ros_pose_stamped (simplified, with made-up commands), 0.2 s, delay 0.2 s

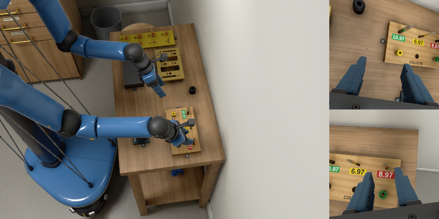R 673 -100 110, 46 28 -84, 52 -85 0, 36. L 536 103 134, 47 -12 -87, 23 -94 26, 60. Base. Camera 693 -716 1398, -9 49 -87, 99 14 -2
right_pose: {position: {x: 0.6726, y: -0.0995, z: 0.1102}, orientation: {x: -0.924, y: -0.259, z: -0.269, w: 0.078}}
right_gripper: {position: 0.0360}
left_pose: {position: {x: 0.5364, y: 0.1033, z: 0.1344}, orientation: {x: 0.957, y: 0.143, z: 0.233, w: 0.100}}
left_gripper: {position: 0.0603}
base: {forward: 0.0000, left: 0.0000, turn_left: 0.000}

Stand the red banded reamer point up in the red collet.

right_pose: {position: {x: 0.6772, y: -0.0988, z: 0.1051}, orientation: {x: -0.924, y: -0.258, z: -0.272, w: 0.076}}
left_pose: {position: {x: 0.5359, y: 0.1034, z: 0.1347}, orientation: {x: 0.957, y: 0.143, z: 0.233, w: 0.100}}
base: {forward: 0.0001, left: 0.0000, turn_left: 0.000}
